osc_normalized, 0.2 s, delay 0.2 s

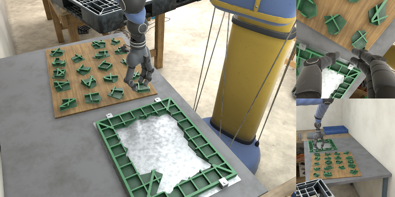R 604 -195 87, 1 0 -100, -100 -3 -1, 31, tips 0 -27 177, 15 26 178, -15 26 178. Base. Camera 1216 430 754, -55 -52 -65, -68 73 0

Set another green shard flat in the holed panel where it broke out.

[-0.163, -0.202, -0.006, -0.003, 0.005, 0.136, 0.60, 0.000, 0.000, 0.000, 0.000, 0.000, 0.000, 0.000, 0.000, 0.000, 0.000, 0.000, 0.000]
